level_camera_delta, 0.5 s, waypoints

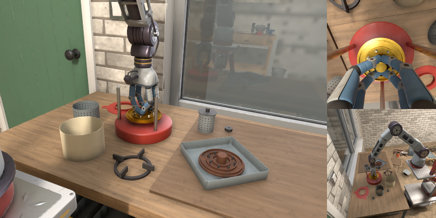R -57 314 743, 1 100 2, -87 0 50, 0, tips 19 -6 146, 18 5 147, -18 5 146, -18 -7 147. Camera 402, 1 39 92, 100 -4 0

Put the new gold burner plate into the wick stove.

R500502500500500500523t499487500i500514499m500511500r500490500
